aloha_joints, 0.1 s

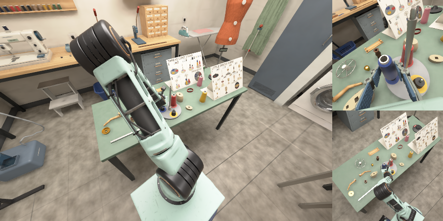R joints -14 39 -41 134 -4 -30 -146, 505 -273 128, 58 -49 -65, -65 -76 0, 46. Torso joints 350. Base. Camera -17 87 705, 53 -41 -74, -61 -79 0
[-0.241, 0.676, -0.722, 2.332, -0.066, -0.529, -2.544, 0.33, 0.350, 0.000, 0.000, 0.000]

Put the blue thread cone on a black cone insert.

[-0.220, 0.757, -0.692, 2.321, -0.050, -0.591, -2.516, 0.26, 0.350, 0.000, 0.000, 0.000]
